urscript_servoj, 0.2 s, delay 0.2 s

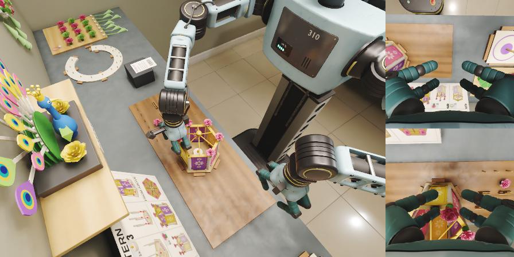R joints 89 9 -103 62 -87 77 -36, 563 -35 130, 5 -2 -100, -1 -100 2, 34, tips 19 -25 110, 19 25 110, -19 25 110, -19 -25 110. L joints 64 69 -58 116 -96 100 134, 425 294 210, 1 0 -100, 0 100 0, 36, tips 19 26 110, 19 -26 111, -19 -26 110, -19 26 110. Torso joints 733. Base. Camera 709 322 789, -30 -47 -83, -85 53 0
servoj([1.5605, 0.1549, -1.8019, 1.0789, -1.5219, 1.3429, -0.6360]) # right
rq_move(177) # right
set_thumb([0.019, -0.025, 0.110]) # right
set_index([0.019, 0.025, 0.110]) # right
set_middle([-0.019, 0.025, 0.110]) # right
set_ring([-0.019, -0.025, 0.110]) # right
servoj([1.1098, 1.1977, -1.0166, 2.0261, -1.6723, 1.7431, 2.3455]) # left
rq_move(172) # left
set_thumb([0.019, 0.026, 0.110]) # left
set_index([0.019, -0.026, 0.111]) # left
set_middle([-0.019, -0.026, 0.110]) # left
set_ring([-0.019, 0.026, 0.110]) # left
set_torso([0.733])
set_base([0.000, 0.000, 0.0000])

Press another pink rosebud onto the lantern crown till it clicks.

servoj([1.5799, 0.1592, -1.7922, 1.0891, -1.5130, 1.3626, -0.6331]) # right
rq_move(175) # right
set_index([0.019, 0.026, 0.110]) # right
rq_move(173) # left
set_index([0.019, -0.027, 0.111]) # left
